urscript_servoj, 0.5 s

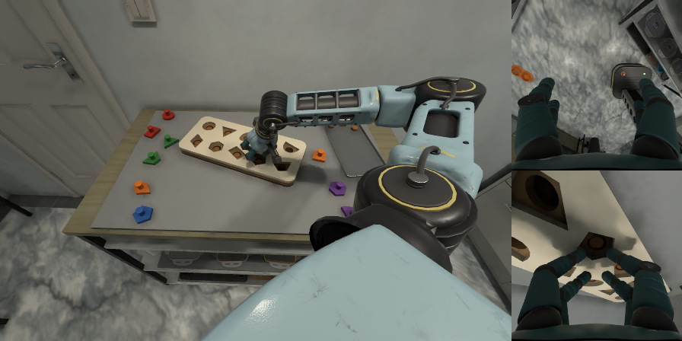R joints 75 87 -88 123 -117 66 147, 447 -375 64, 36 -10 -93, 26 97 0, 27, tips 18 -22 131, 19 21 131, -19 15 129, -19 -16 129. L joints 153 86 -132 109 -79 108 -67, 382 421 247, 0 0 -100, 0 -100 0, 112, tips 19 66 131, 19 -66 131, -19 -66 131, -19 66 131. Torso joints 672. Base. Head -43 51. Camera 108 -52 546, 46 -43 -78, -68 -73 0
servoj([1.3009, 1.5241, -1.5337, 2.1514, -2.0370, 1.1594, 2.5735]) # right
rq_move(194) # right
set_thumb([0.018, -0.022, 0.131]) # right
set_index([0.019, 0.021, 0.131]) # right
set_middle([-0.019, 0.015, 0.129]) # right
set_ring([-0.019, -0.016, 0.129]) # right
servoj([2.6617, 1.5021, -2.2973, 1.9003, -1.3874, 1.8923, -1.1682]) # left
rq_move(0) # left
set_thumb([0.019, 0.066, 0.131]) # left
set_index([0.019, -0.066, 0.131]) # left
set_middle([-0.019, -0.066, 0.131]) # left
set_ring([-0.019, 0.066, 0.131]) # left
set_torso([0.672])
set_base([0.000, 0.000, 0.0000])
set_head([-0.7528, 0.8919])

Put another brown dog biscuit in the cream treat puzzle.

servoj([1.3223, 1.6122, -1.4985, 2.1283, -1.9413, 1.1486, 2.4147]) # right
rq_move(187) # right
set_thumb([0.018, -0.023, 0.131]) # right
set_index([0.019, 0.023, 0.131]) # right
set_middle([-0.019, 0.021, 0.130]) # right
set_ring([-0.019, -0.021, 0.130]) # right
servoj([2.6624, 1.5028, -2.2967, 1.9018, -1.3874, 1.8934, -1.1671]) # left
set_base([0.000, 0.000, 0.0005])
